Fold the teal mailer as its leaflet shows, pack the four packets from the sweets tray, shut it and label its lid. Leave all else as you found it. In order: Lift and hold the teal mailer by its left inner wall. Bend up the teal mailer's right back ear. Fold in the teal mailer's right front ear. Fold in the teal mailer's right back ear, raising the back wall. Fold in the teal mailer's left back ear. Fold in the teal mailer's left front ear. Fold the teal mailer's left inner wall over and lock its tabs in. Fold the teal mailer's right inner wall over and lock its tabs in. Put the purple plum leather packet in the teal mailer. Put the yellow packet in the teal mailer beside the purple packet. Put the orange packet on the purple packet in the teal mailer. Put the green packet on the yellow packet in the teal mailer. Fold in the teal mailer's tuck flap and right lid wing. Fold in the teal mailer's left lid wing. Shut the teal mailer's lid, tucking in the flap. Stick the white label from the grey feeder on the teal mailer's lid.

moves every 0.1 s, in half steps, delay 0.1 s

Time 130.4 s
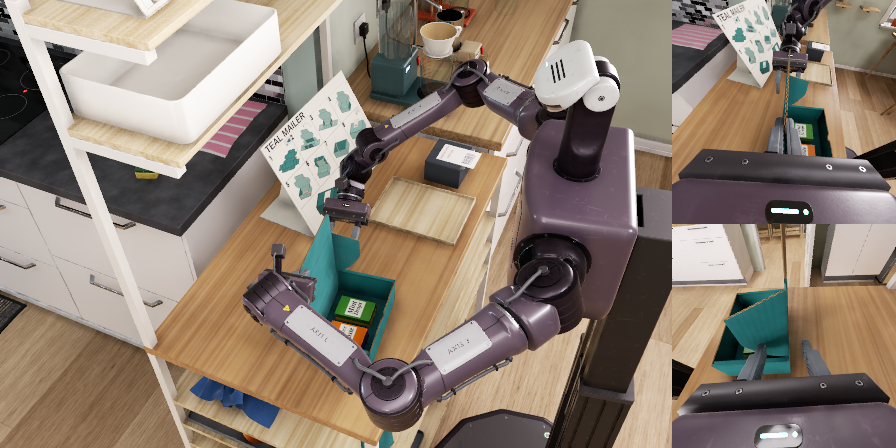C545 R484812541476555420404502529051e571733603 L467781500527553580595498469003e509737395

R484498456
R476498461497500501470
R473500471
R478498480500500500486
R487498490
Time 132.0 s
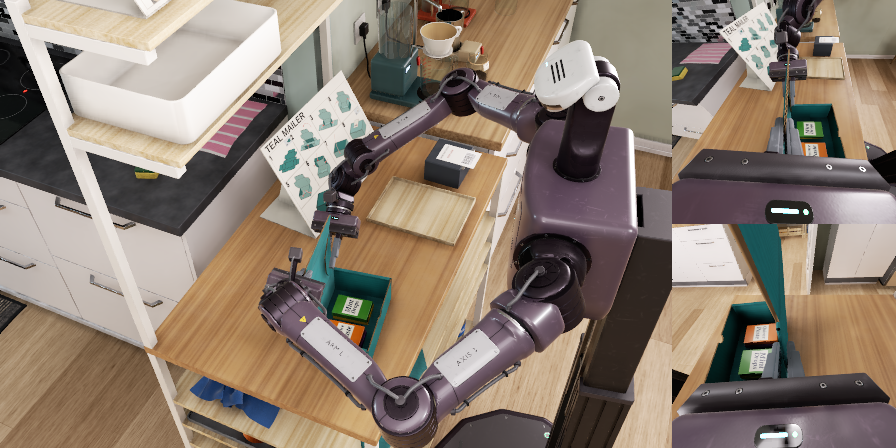C545 R478813531477555419404501528008e564736598 L469781499514552584594520471002e513739388

L514504497511500535500
L514504497511500535500
L514506497510500537500
L513508499512500538500
L513508499511500535500
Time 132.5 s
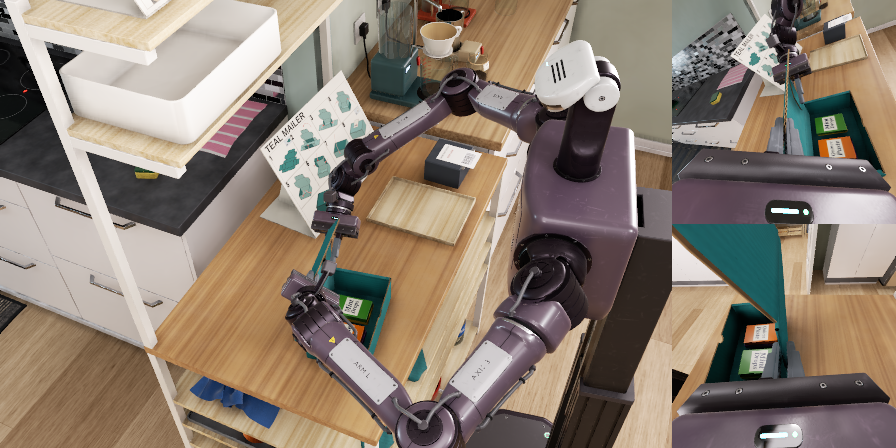C545 R478813531477555420404501528008e564736598 L472782498497545589581553475002e522741378

L512510498511500535500e518502484
L512510498511500535500
L512512498511500535500
L512512498511502535500
L512514498511502535500
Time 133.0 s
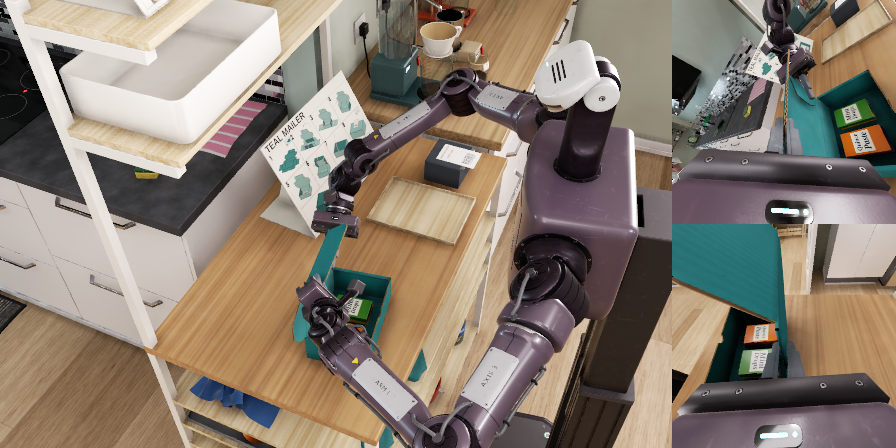C545 R478813531477555419404501528008e564736598 L474784498484532593558580483002e528742373

L509514500511502535500
L509514500511502535500
L509514500511500535500
L509516500509500534500
L506516501509502534500
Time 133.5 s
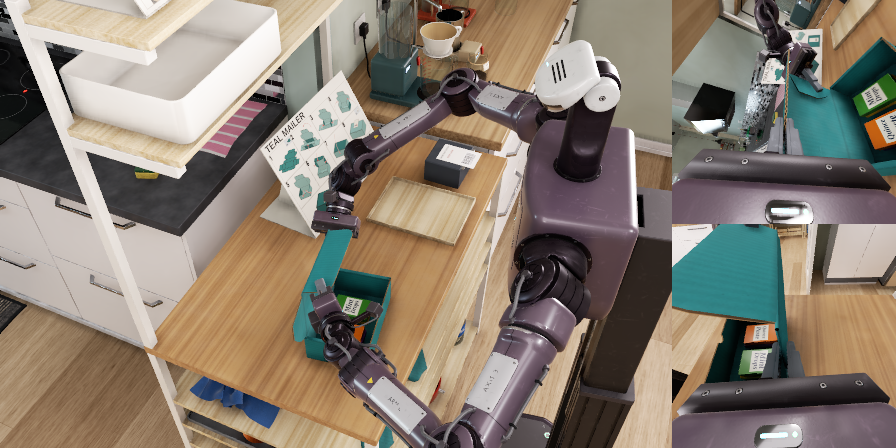C545 R478813531477555419404501528008e564736598 L475787497476515596527596492002e532746371

L506516501509502534500
L506518501509500534500
L504518500511500535500
L504518502509500534500
L504518502510500533500
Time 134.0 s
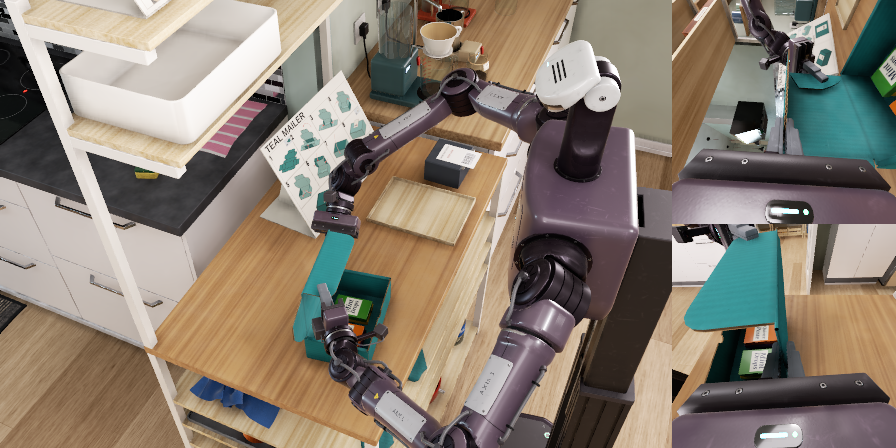C545 R478813531477555419404501528008e563736598 L476790497474496596493600502002e533753374

L504518502510500533500
L501518503509500534500
L501518503509500534500
L499518502510500533500
L499518502509500530500
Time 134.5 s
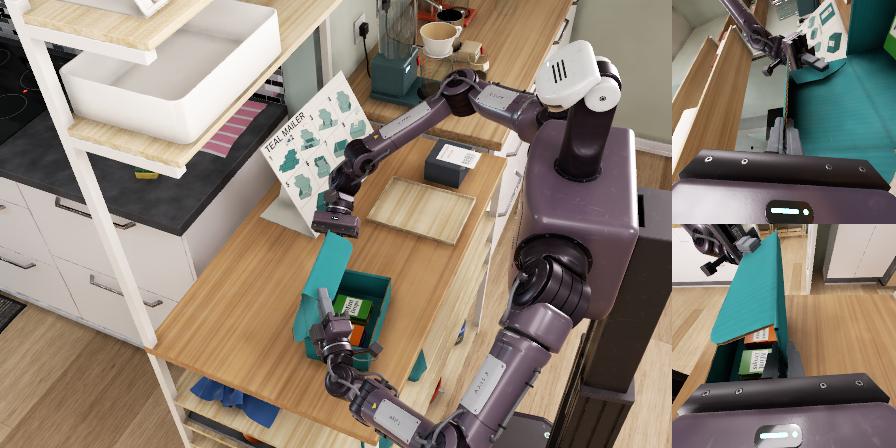C545 R478813531477555419404501528008e563736598 L475793497478478595460591512002e532761381

L501516503505500519500
L504510502499500502510
L506506501494500484507e494488493
L509502500490500472508
L509498500488500467500
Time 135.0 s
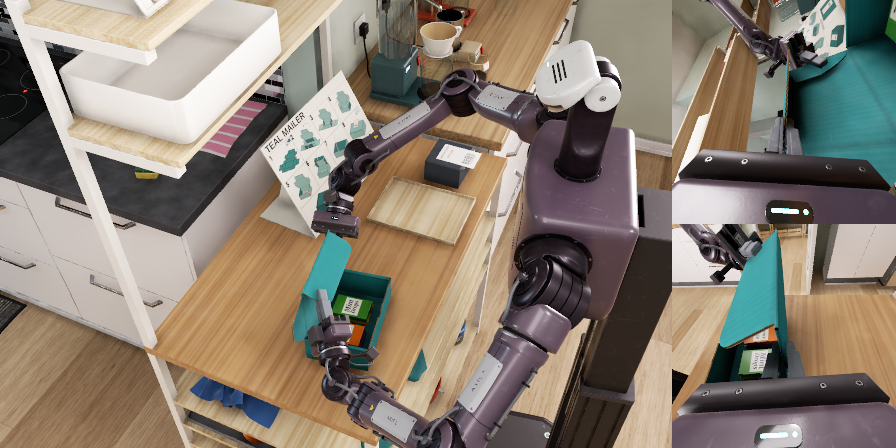C545 R478813531477554419404501528008e563736598 L475794497480475595455588514002e531764384

L509496500487500464512
R501498498500502500500 L505490498489500465500
L506490496489500465519
L505488493489500465500
L505486489489500465513
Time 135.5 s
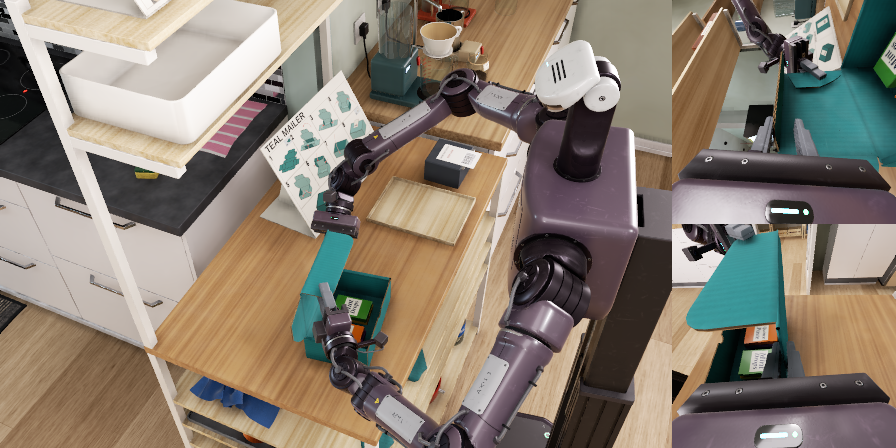C545 R477813531477554419404502528008e563736598 L476792497474493596487599504034e532756377

R502498501 L509484474489502465500
L512482457489502465503
L515478441488500467500
L516476437489500469500
L511482459495500481500
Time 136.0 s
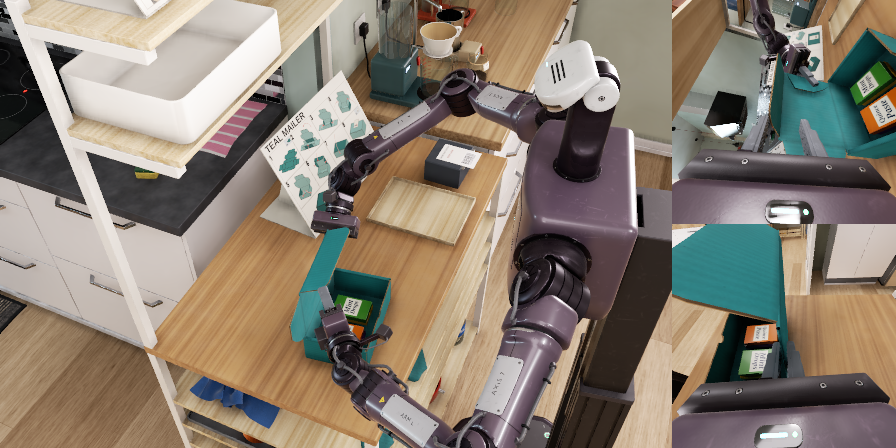C545 R477813531477554419404502529008e564736598 L478787486475512596521598493045e537743367

L506492487
hold
hold
hold
hold
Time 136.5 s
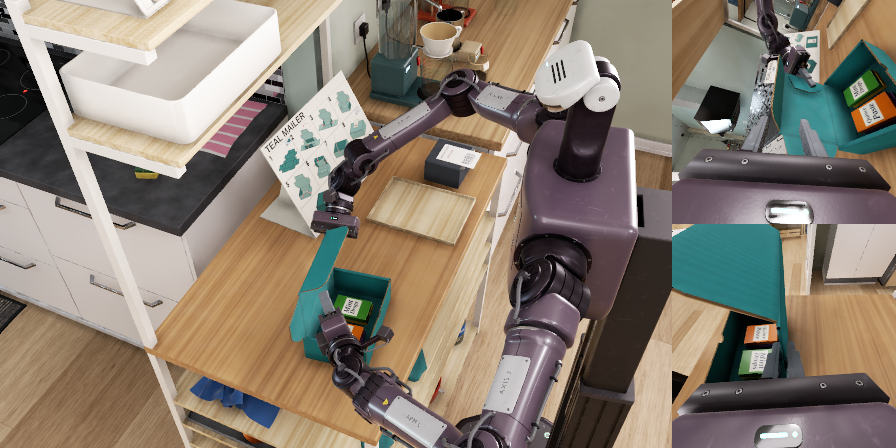C545 R477813531477554419404502529008e564736598 L479786483476514596526596492045e540738364

L505498498
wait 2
L502498501
hold
L501500498499500497500
L491506485493500486500
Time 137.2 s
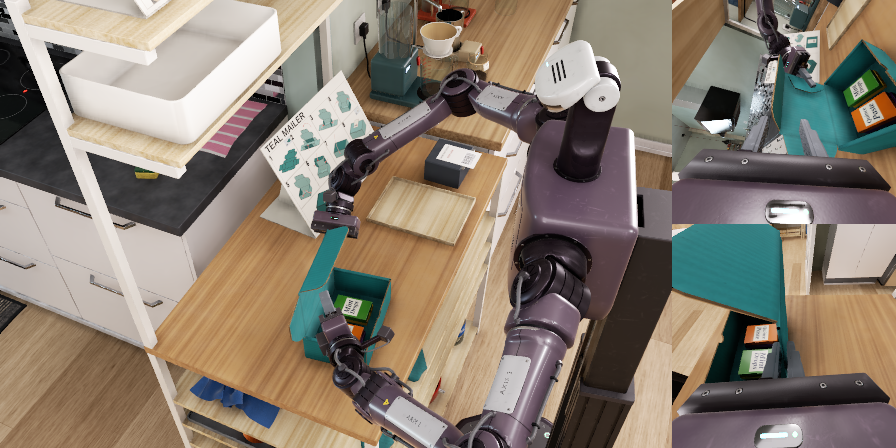C545 R477813531477554419404502529008e564736598 L479786483476514596526596492045e540738364

L480512470490498474500
L475516463488498467500
L475518463487500466503
L473516462485498465500
L475516463487498466500
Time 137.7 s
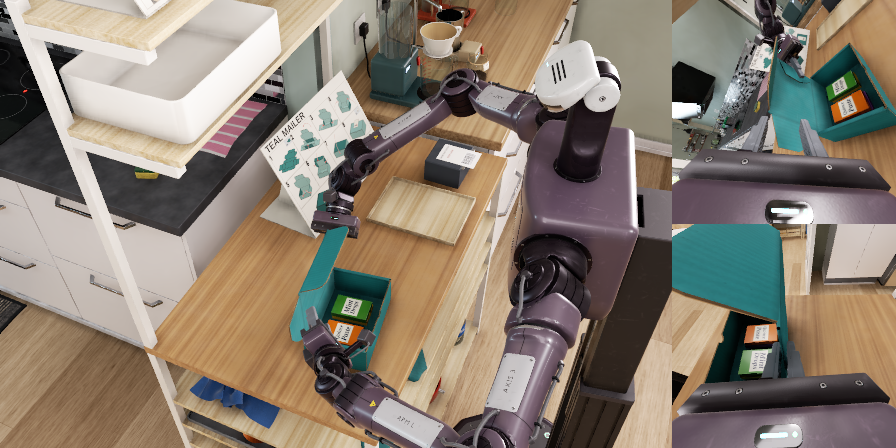C545 R477813531477554419404502529008e564736598 L473790474481530593551584483045e540735363

L477516464487498466500
L476516465487498466500
L474514469486500468500
L470514474486500468500
L466512487487498466500e446510538
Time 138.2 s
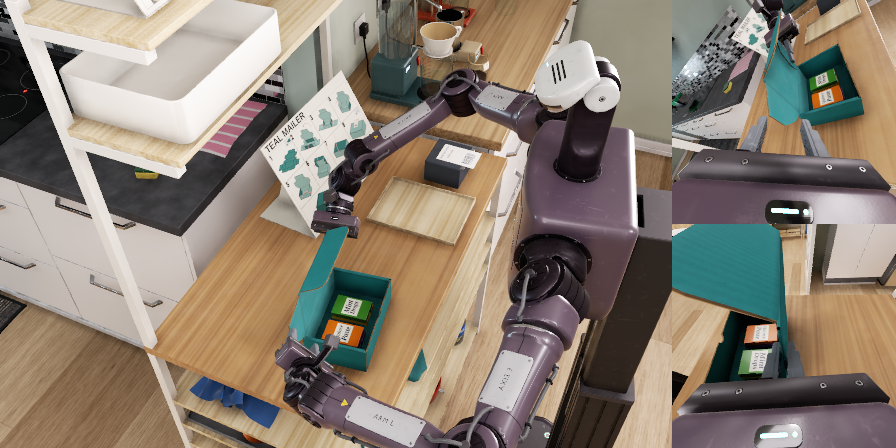C545 R477813531477554419404502529007e564736598 L465795464492547588575561475048e536735365

L464510502487498466500
L463504515486498468500
L466502522486498468500
L468500528485500465500
L470500528485500465500
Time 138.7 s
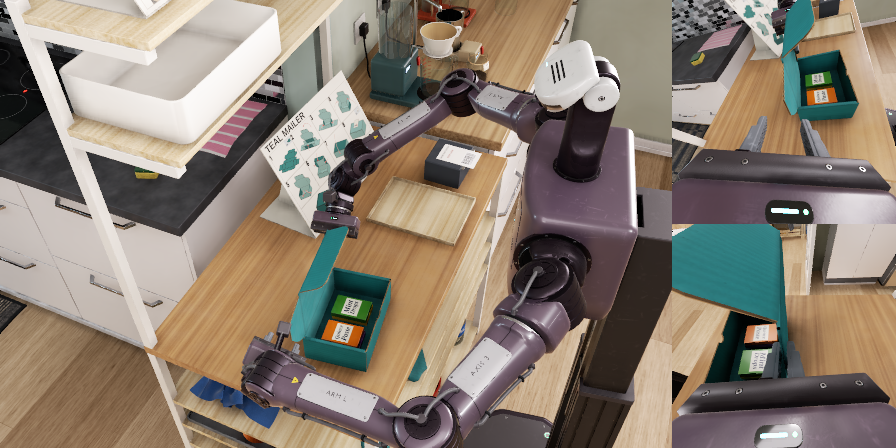C545 R477813531477554419404502529007e564736598 L454797467508557582591529471048e521737378

L474502530486498468500
L479510534487498470503
L491528555493498482500
L507542569
L532534538498500499500
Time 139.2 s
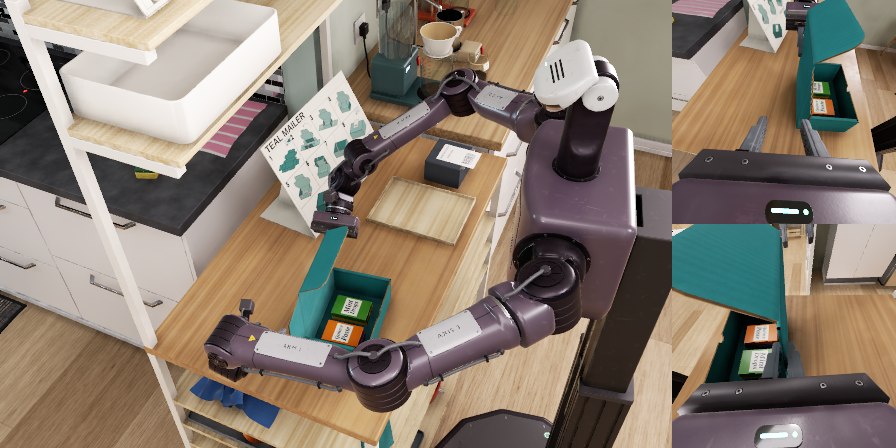C545 R477813531477554419404502529007e564736598 L448802479522561576595503470049e505735403

L549512502
L556502492
L556500502
L553500519
L547500532
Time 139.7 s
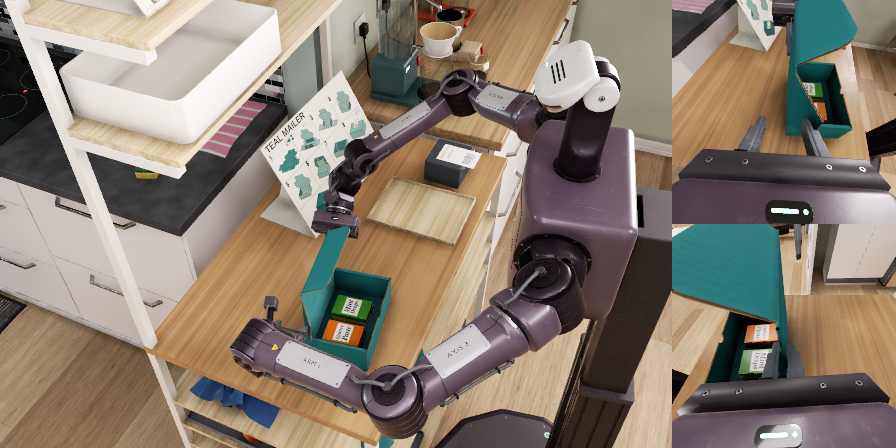C545 R478813531477554419404501528008e564736598 L460805482522562575595503470051e510741395

L543500536
R500498500501504503500 L540502533501500503500
R507498499505504513500 L537504516505500513500
R513500495509502526500 L530506500509500526500
R518500493509502530500 L527506492510500533500
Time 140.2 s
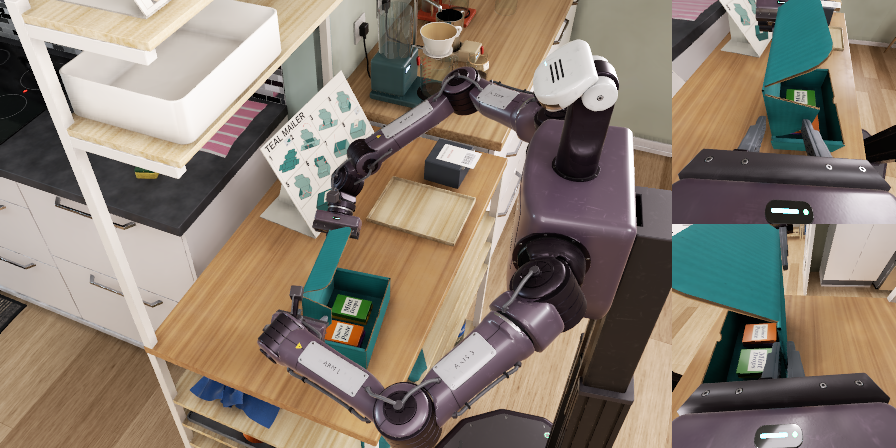C545 R478813531473555421404494529008e565736599 L470806489518561577595510470051e515745389

R518502493510502533500 L525508493512500533500
R516504494510500533500 L522510494512500532500
R516504494508500532500e522504510 L520512494511500531500
R516506494508500532500 L519514495511500531500
R516508494508502532500 L519516495511500531500
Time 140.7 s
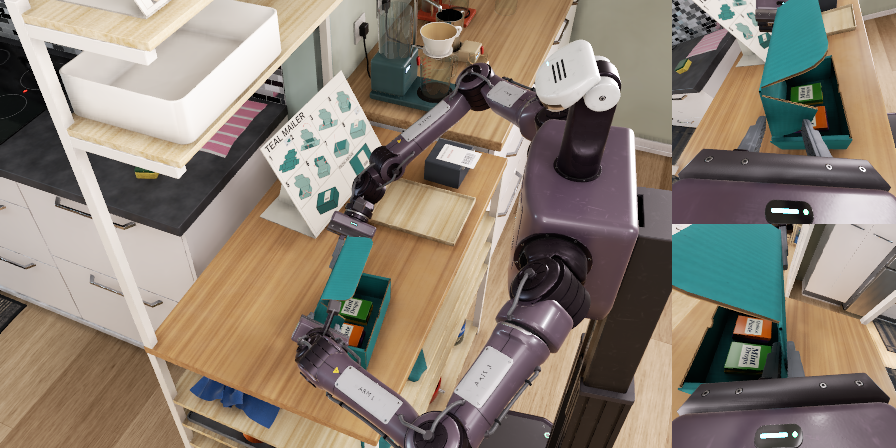C545 R482814530457551426411464527008e574737604 L476809487500556583587541472051e526746377

R516508494508502532500 L519516495511500531500
R513510495509500530500 L519516495510500533500
R513510495511500531500 L519518495510500533500
R512512497509500530500 L517518496510500528500
R508508497505500518500 L512512498505500518500
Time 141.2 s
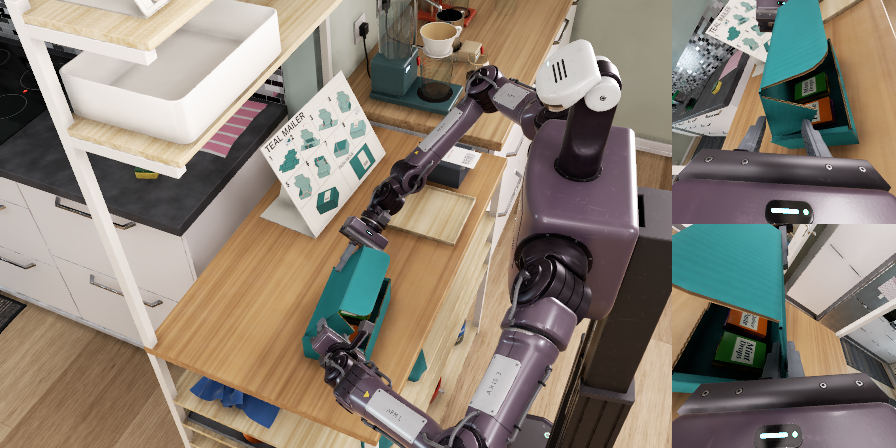C545 R485816529442543431426436522008e581740605 L481813485484546588571567478051e534747371

L504504500
hold
hold
L498468490494498498500
L494438478487496494507
L493436475480494491500
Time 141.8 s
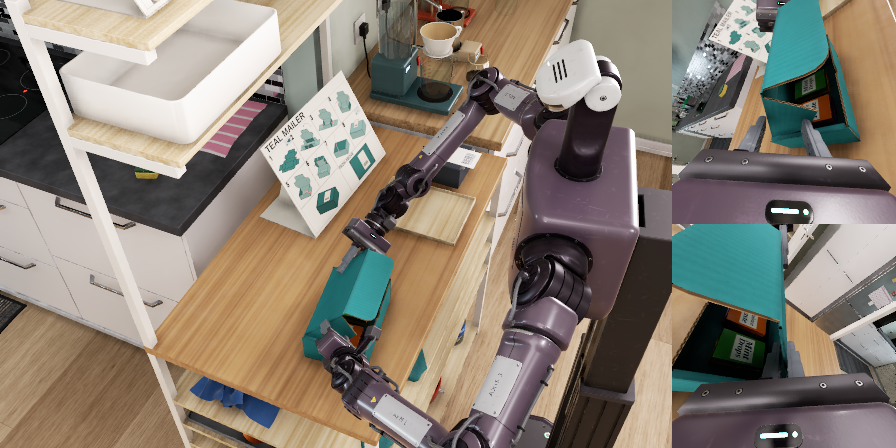C545 R486816529440541431429432521007e582741605 L481812484482545588568570478051e536746369

L496448479472492488517
L498452488471490487500e481470503
L505454498469490486520
L511464514469490486500
L520476530469490486509
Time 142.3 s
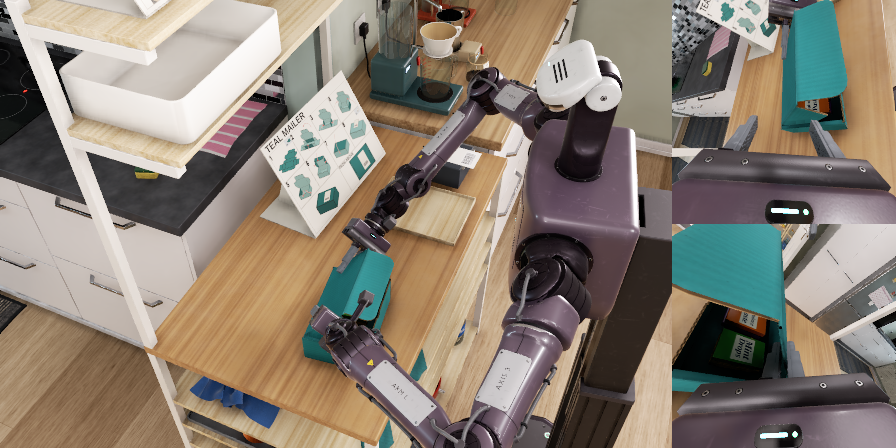C545 R486816529440541431429432521007e582741605 L480797480481567572577556468078e533736367

L524484541468490488500
L524490541468490488509
L524492541469490486500
L526490542469490486500e423488606
L526490540468490488500e429462609
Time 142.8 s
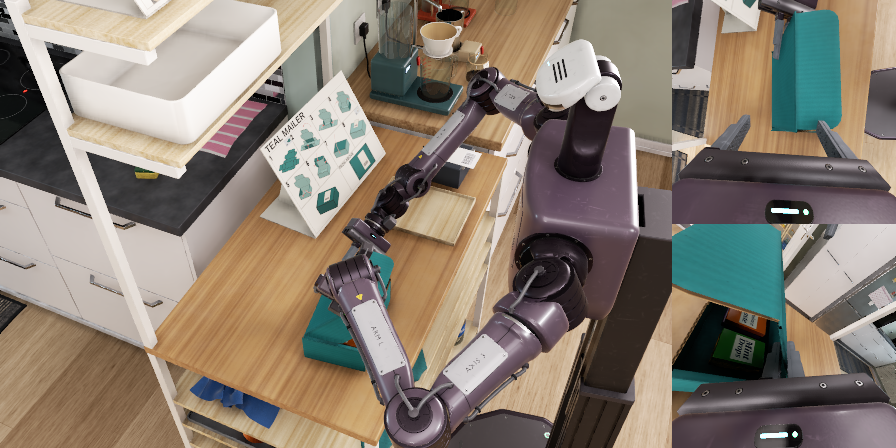C545 R486816529440541431429432521007e582741605 L486793490485586548586536463096e515739386

L526490540468490488500e439450615
L528492541469490486500e451434618
L526496540469490486500e462416617
L523506536469490486500e480420616
L523518536470490489500e493438612
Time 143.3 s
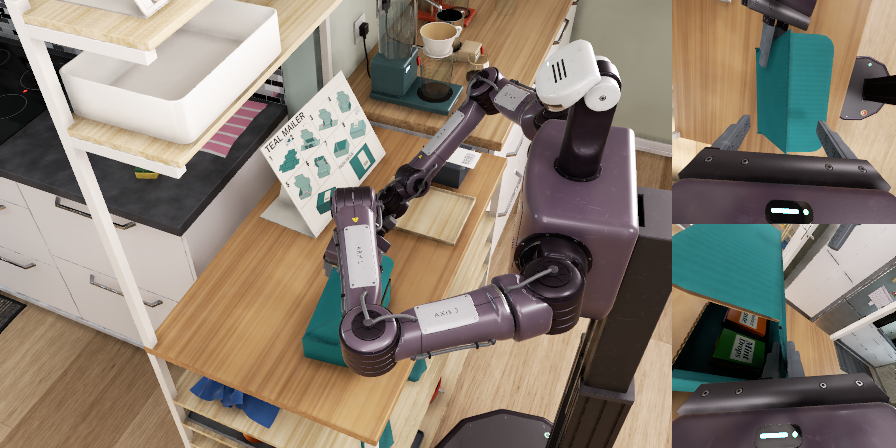C545 R486816529440541431429432521007e582741606 L492791502493598519592514464096e500723416

L521540537477492492500e503460604
L519556537485494494485e509480589
L513548521e507488549
L507536503498500499471e505490524
L499528497e503488512
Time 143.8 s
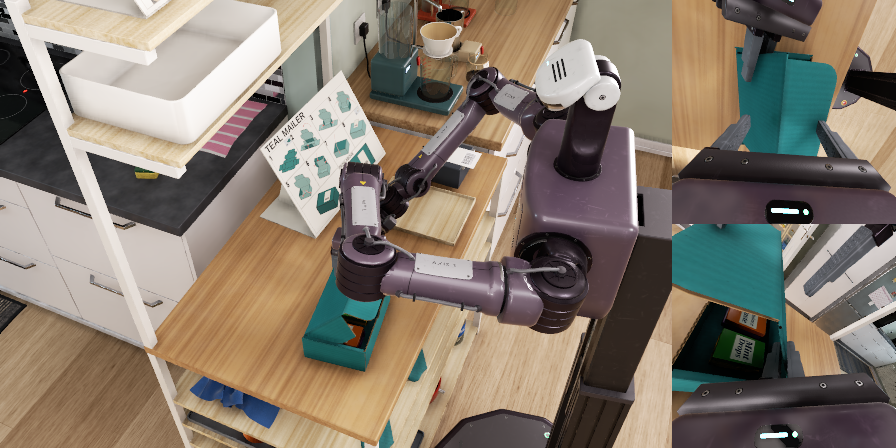C545 R486816529440541431429432521007e581741605 L497802512500600500595500469096e500713441

L491524500502500501472e503492512
L483516504e502498510
L483514504e502506512
L488508502
hold
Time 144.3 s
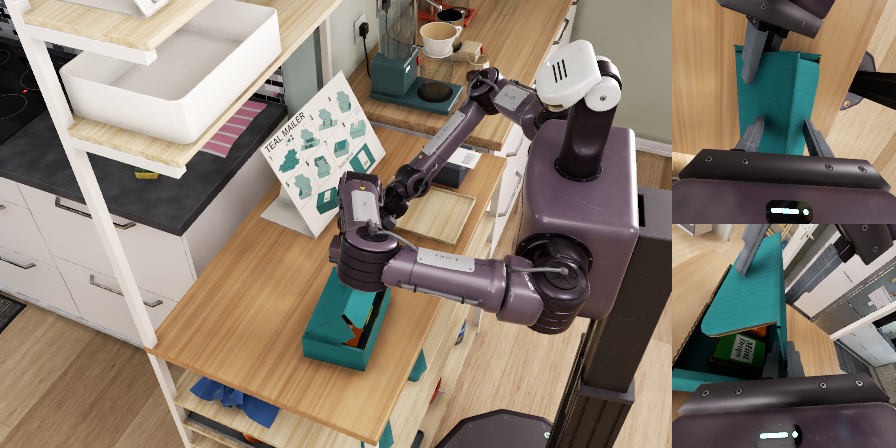C545 R486817529440541431430432521007e582741605 L495808512500600500595500469056e501711444

hold
L501500498500500500495
hold
L501500498501500503500
hold
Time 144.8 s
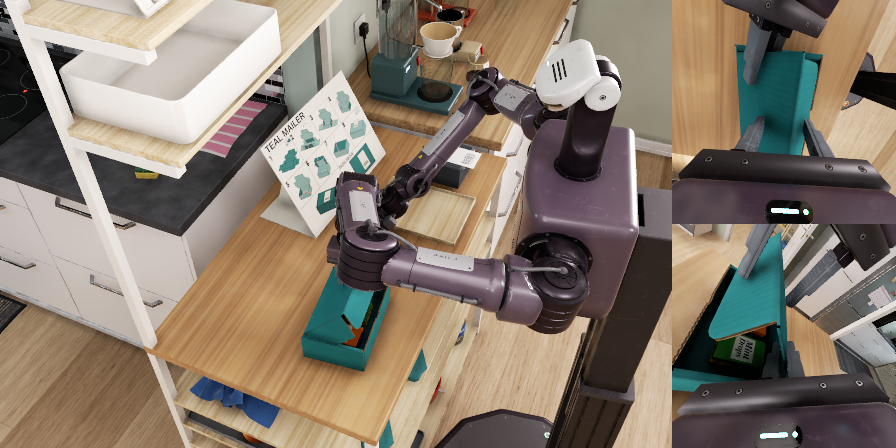C545 R486817529440541431430432521007e582741605 L494808512501600500595499469056e501712444

hold
hold
R503502497499500502500 L502502496501500503500
R508506497504500515500 L509512495504500515500
R511510496510500528500 L517524492508500527500
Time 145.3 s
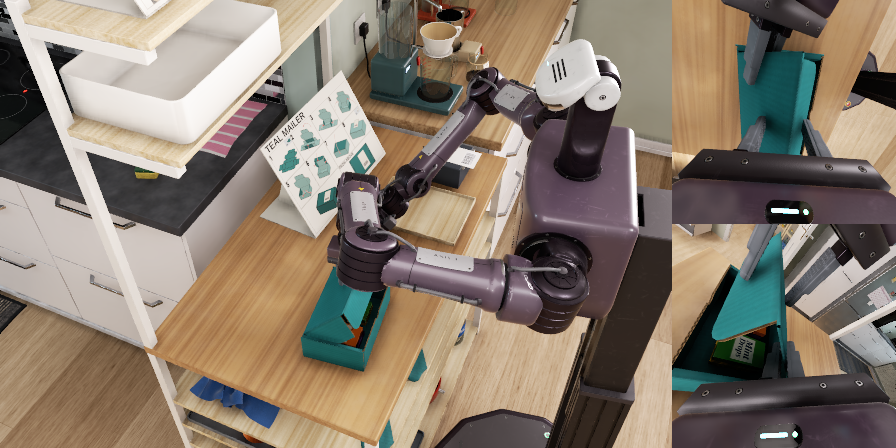C545 R486817529440540431430432521007e582741605 L494808512499600500595501469052e501711444

R513514495511500531500 L519530491512500533500
R513514495511500531500e495522491 L518532493512500533500
R511514494512500533500 L516532494512500533500
R509514495511500531500 L513530495511500531500
R507508494507500518500 L509518495507500518500
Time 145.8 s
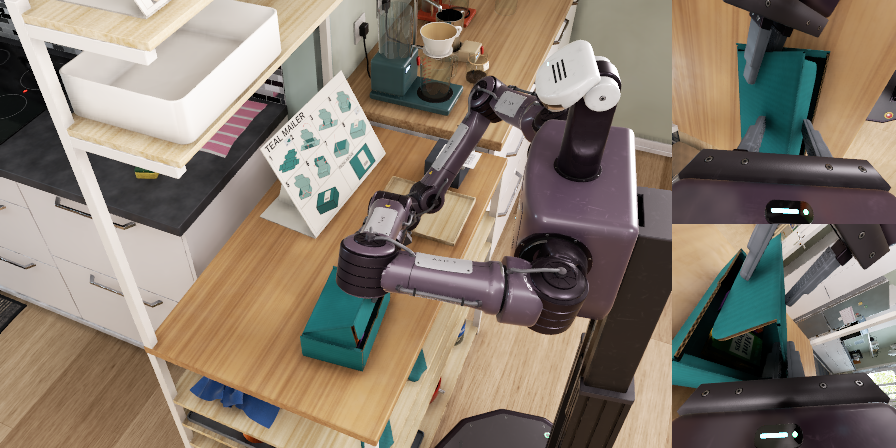C545 R488820528429527435454412513007e583747604 L498816511469595509590532470052e500714443

hold
R504500495500498500500 L501500498
hold
hold
R503500497500498500510
hold
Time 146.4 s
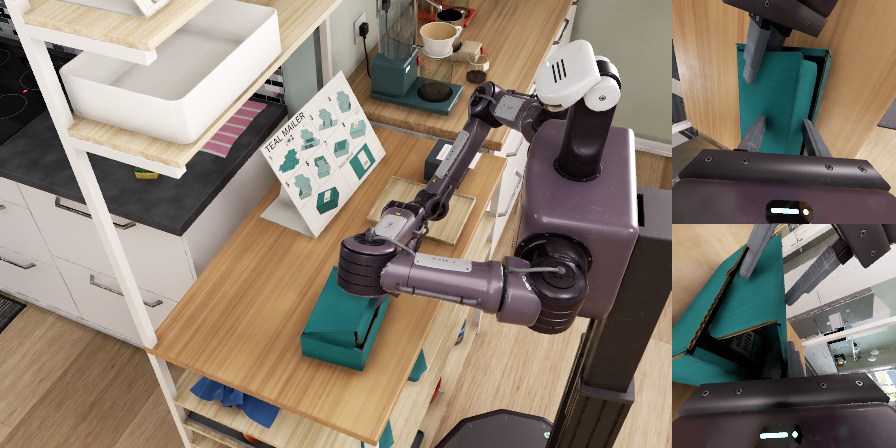C545 R489821528427523436461408511007e583750603 L499818511462592512587540471052e501716444

hold
R502498496
R503496499 L501500498500500500507
R520490513498502499500 L504502495501500498500
R540486528497504501500 L509504495499502497515
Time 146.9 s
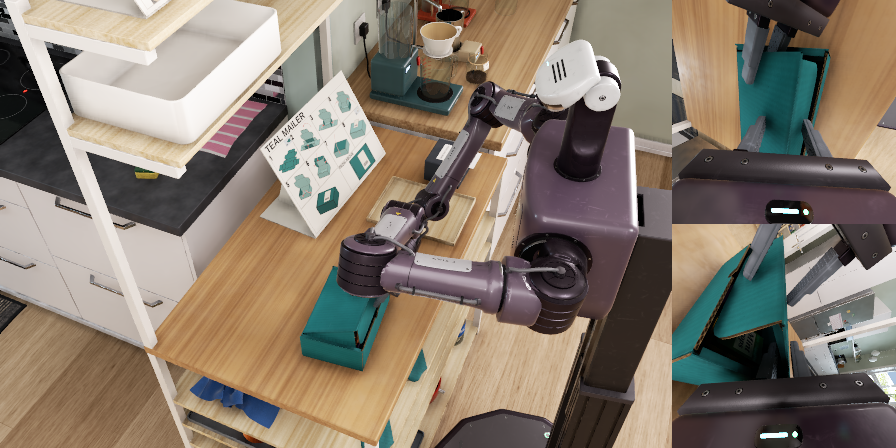C545 R490821529427523435461409511018e583749603 L499818511462592512587540471052e501716444

R549484537 L511504494499502497500
R551482538499502502500 L511504494500502496507
R549484537500504500500 L512504492498502495500e500498500
R549484537499506497500 L510506491498502495500
R554476552502510494500 L515520491497502488500
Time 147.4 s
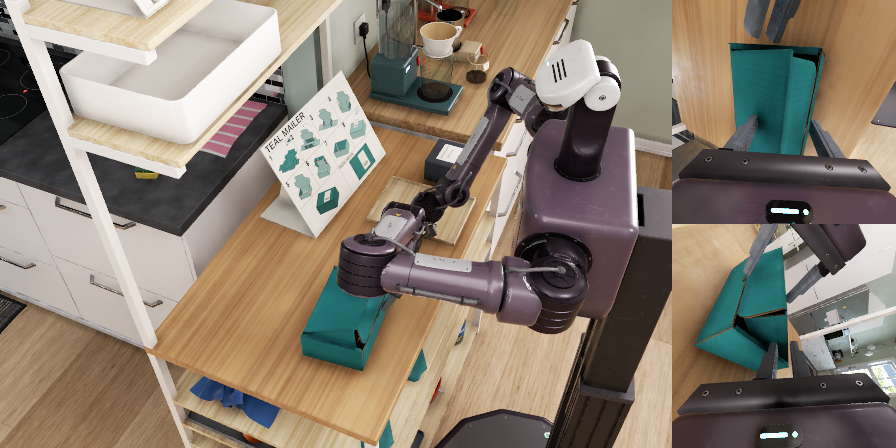C545 R503817539425523438461409513017e595743608 L501819510465593512588537469075e500716443

R559470569507516490500 L517534490494502480500
R562470577508520486500 L515538491491500476500
R564474578508522486500 L509536493491500476500
R563476580508522486500 L506522496496500485500
R563480580509522484505 L503502497
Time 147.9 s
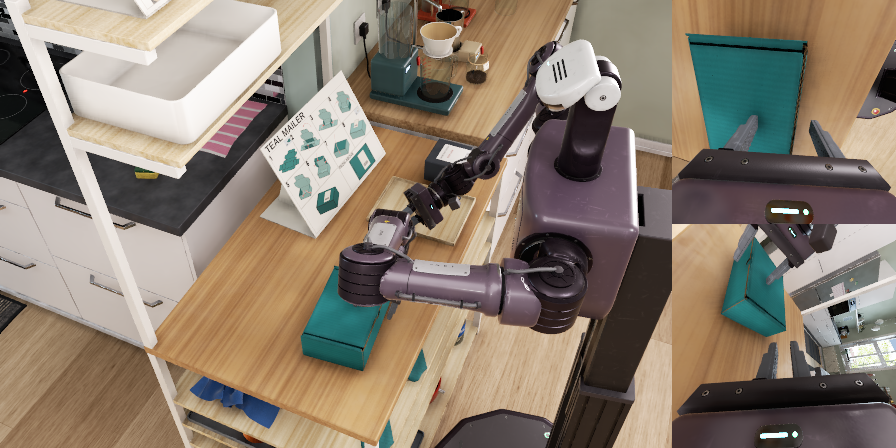C545 R519810560419535454454413515017e619729610 L504828509482598506592519466074e500721443

R566480579511520485500 L502462496
R567482582510520487512e581450463 L499426493e500452491
R567486582508522486500 L490410472
R567488582508522486519 L483414444
R567490582509522484500 L474440419
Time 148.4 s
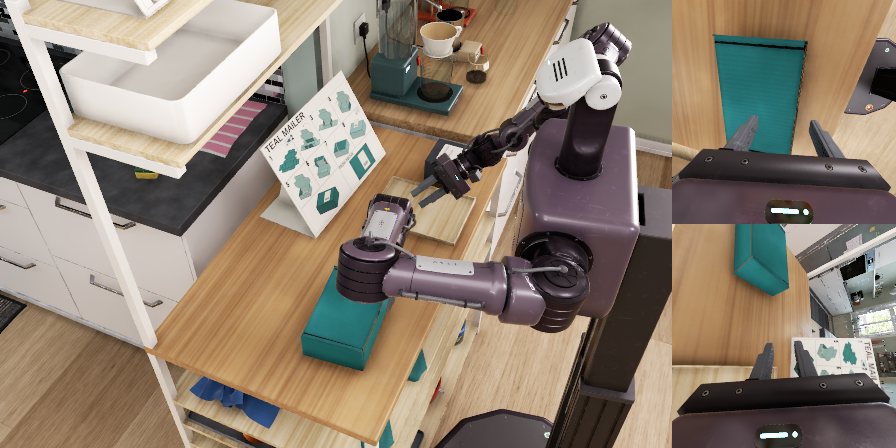C545 R537806583417550475446418518035e642713602 L503812505483598506592518467074e500713438

R565490581511522485507 L466466402
R567494582511522485500e536466461 L463484394
R569498582509522484507e530470465 L463494394498500499500
R570500585509522484500e524476469 L464496397
R572504586509522484506 L464496397
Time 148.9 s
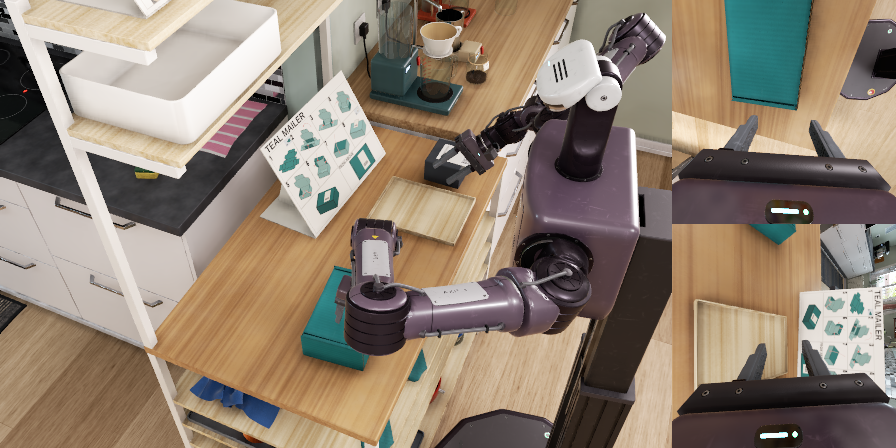C545 R556804606422563497438425523050e654702590 L493805478483598506593518467074e503707409

R570506585511522485500 L465498395e543500405
R571506583511524485500 L467498401e546504415
R572508581509524484500 L481498439e528506451
R571512583509522484500 L494498478e508502486
R570516585511522485500 Le498498504
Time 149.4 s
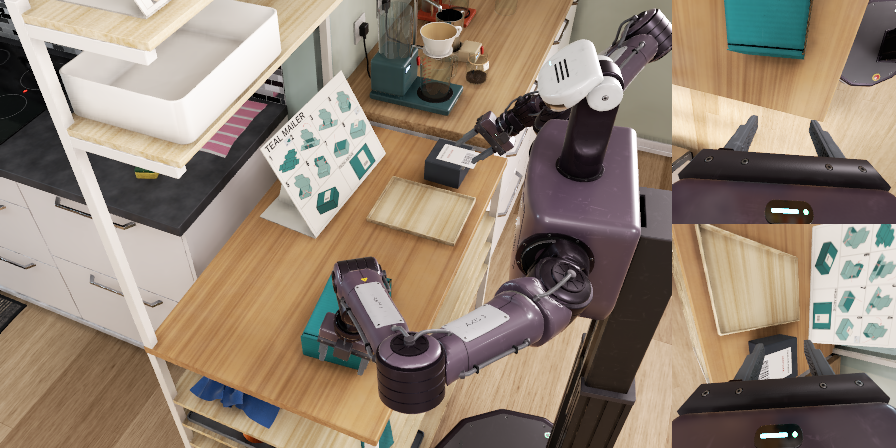C545 R575806630434573518434432531056e658697585 L486805456484598506593518466074e513708386

R566520579508520486500
R543512547506514492500
hold
hold
hold
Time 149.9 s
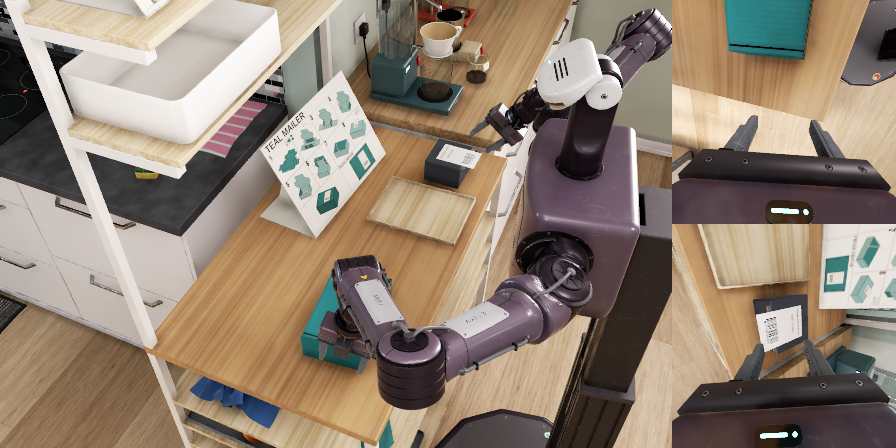C545 R586810644443576530432436536056e657697585 L486805457483598506593517466074e513707386

hold
hold
hold
hold
hold
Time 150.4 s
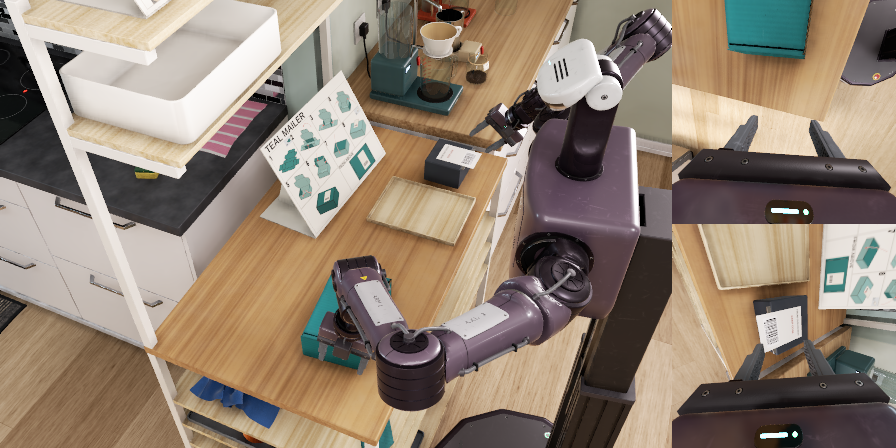C545 R586810643443576530432436536056e657697585 L485805457483598506593517466074e513707386

hold
R506518492
R509540489
R502546496
R492546503
R482542507
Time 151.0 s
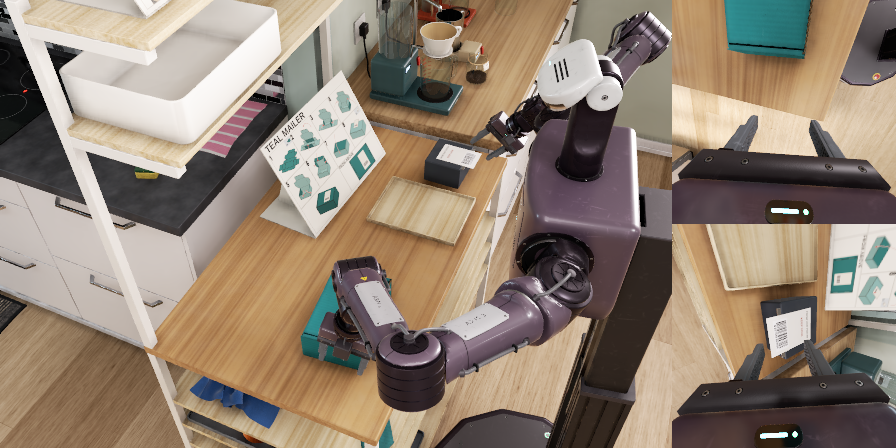C545 R587817642443576530432435535056e655701589 L486805456483598506593518466074e513707386

R476534509
R484520506
hold
hold
R503496497500500500460
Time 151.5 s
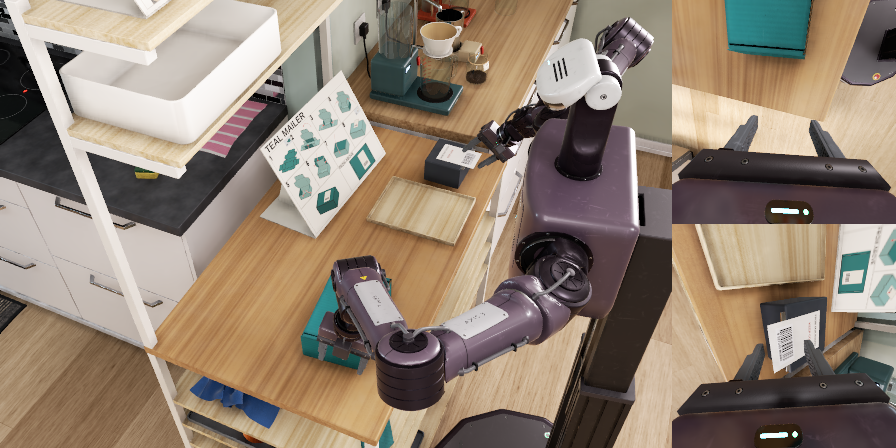C545 R582825645443577530432436536056e651707595 L485805457484598506593517466074e513707386

R502498496500500500460
R501498498500500500460
hold
hold
R502498496500500500460
